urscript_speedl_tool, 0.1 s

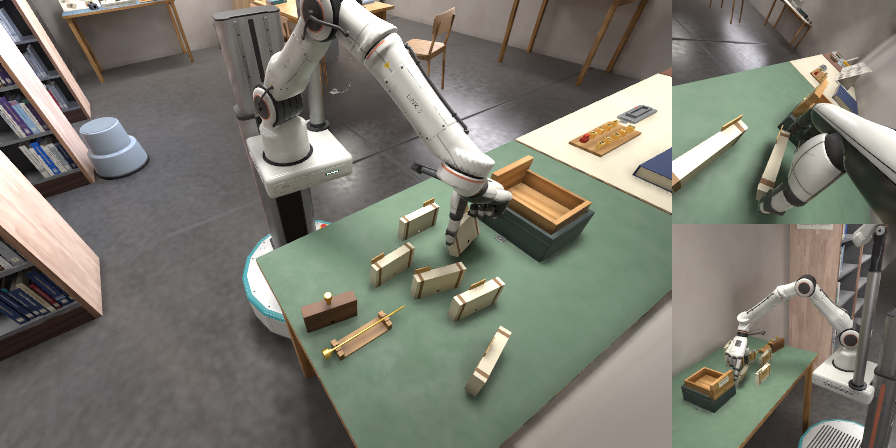R 312 620 611, 2 100 -2, 72 0 69, 84, tips 21 -5 177, 21 140 178, 9 62 97, -14 59 86, -31 57 78. Base. Camera 1492, -4 70 71, 100 6 0

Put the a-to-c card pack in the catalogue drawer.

speedl(in_tool([-0.035, 0.000, 0.000, 0.00, 0.00, 0.00]), a=5)
rq_move(126)
set_thumb([0.000, 0.000, 0.000])
set_index([0.000, 0.000, 0.000])
set_middle([0.000, 0.000, 0.000])
set_ring([0.000, 0.000, 0.000])
set_little([0.000, 0.000, 0.000])
set_base([0.000, 0.000, 0.00])
